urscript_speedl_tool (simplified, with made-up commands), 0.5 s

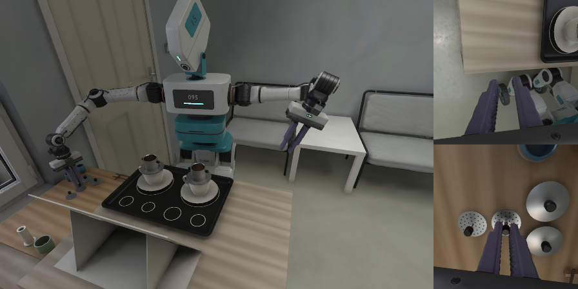R -743 742 886, 14 99 -9, 52 0 86, 12. L 253 433 705, -33 94 6, -93 -34 16, 24. Base. Camera 1438, -1 50 86, 100 3 0

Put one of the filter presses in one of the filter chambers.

right: speedl(in_tool([-0.122, 0.028, -0.128, -0.02, -0.02, -0.08]), a=5)
right: rq_move(255)
left: speedl(in_tool([0.000, 0.000, 0.000, 0.00, 0.00, 0.00]), a=5)
left: rq_move(207)
set_base([0.000, 0.000, 0.000])
